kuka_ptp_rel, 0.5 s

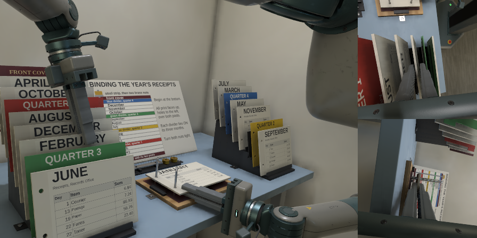R joints 2 14 -77 101 -86 -55 2, 411 111 31, 93 37 0, 0 0 100, 4. L joints 109 69 -124 116 -73 73 -40, 441 373 187, -21 -21 -95, -96 -14 24, 14. Torso joints 743. Base. Camera -177 580 383, 80 -57 -21, -56 -82 10

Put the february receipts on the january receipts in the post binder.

R: PTP_REL {A1 0.01, A2 0.31, A3 -0.35, A4 0.32, A5 0.28, A6 -0.33, A7 -0.03}
R: GRIP(13.7)
L: PTP_REL {A1 0.44, A2 0.13, A3 0.26, A4 0.02, A5 0.02, A6 0.35, A7 0.00}
L: GRIP(0.0)
